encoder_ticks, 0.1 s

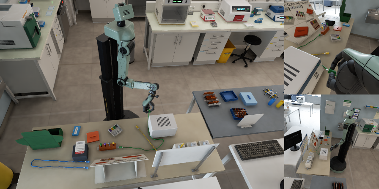R joints -13 -11 117 -33 -108 147, 423 -61 113, 52 -11 -84, -62 -73 -29, 0, tips 21 42 128, 27 69 130, 8 54 76, -13 52 67. Torso joints 821. Base. Camera 893 -1016 1571, -34 56 -75, 82 58 6
1897,1919,3378,1669,823,3720,0,21,42,128,27,69,130,8,54,76,-13,52,67,821,0,0,2048

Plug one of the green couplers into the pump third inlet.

1832,1933,3298,1687,828,3798,0,27,59,119,28,52,120,8,54,76,-13,52,67,821,0,0,2048
